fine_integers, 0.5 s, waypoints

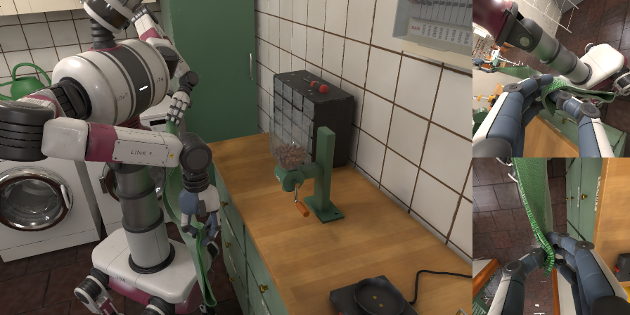R 505 -238 1051, 0 1 -100, 72 69 1, 2, tips 0 -11 146, 23 1 145, 0 9 148, -23 -3 144. L -7 309 1055, 16 -86 -49, -61 30 -73, 4, tips 0 5 141, 23 -6 145, 0 -16 148, -23 -8 145. Camera 920 -774 1640, -43 76 -49, 88 47 -6
50514,-23837,105118,-12319,-28896,-135,248,0,-1093,14581,2303,103,14492,0,925,14832,-2303,-313,14421,-704,30881,105527,9471,-23607,14671,372,0,542,14144,2303,-597,14466,0,-1600,14804,-2303,-762,14507

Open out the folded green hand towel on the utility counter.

50935,-24475,105229,-12339,-28935,-76,0,0,526,13806,2303,-263,14326,0,-433,14307,-2303,-441,14358,-1359,30216,105059,9981,-23593,15168,0,0,-95,13872,2303,-437,14413,0,-540,14391,-2303,-406,14342
